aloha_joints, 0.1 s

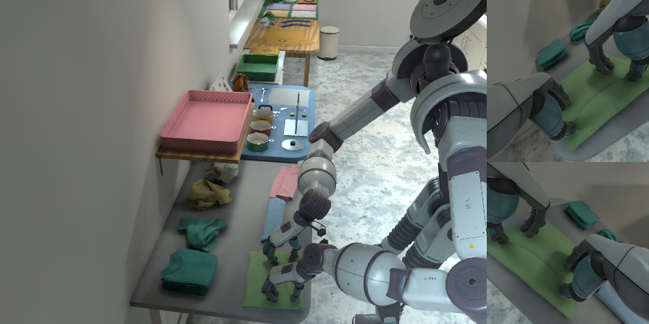R joints 56 10 -86 101 10 -84 74, 484 225 764, -6 -1 -100, 97 25 -6, 38, tips 21 29 153, 30 87 154, 6 88 154. L joints 16 74 -42 119 23 -42 56, 470 386 764, -6 0 -100, -99 10 6, 38, tips 21 -29 152, 30 -87 154, 6 -87 154. Torso joints 535. Base. Camera 456 1285 1892, 13 -82 -56, -99 -15 -1
[0.284, 1.293, -0.740, 2.069, 0.407, -0.727, 0.984, 0.32, 0.021, -0.029, 0.152, 0.030, -0.087, 0.154, 0.006, -0.087, 0.154, 0.975, 0.181, -1.502, 1.770, 0.177, -1.461, 1.299, 0.32, 0.021, 0.029, 0.153, 0.030, 0.087, 0.154, 0.006, 0.088, 0.154, 0.535, 0.000, 0.000, 0.000]

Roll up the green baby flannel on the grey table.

[0.279, 1.295, -0.739, 2.071, 0.402, -0.725, 0.989, 0.56, 0.021, -0.014, 0.152, 0.030, -0.102, 0.154, 0.006, -0.102, 0.154, 0.974, 0.181, -1.502, 1.773, 0.176, -1.464, 1.300, 0.56, 0.022, 0.014, 0.153, 0.030, 0.102, 0.154, 0.006, 0.103, 0.155, 0.535, 0.000, 0.000, 0.000]
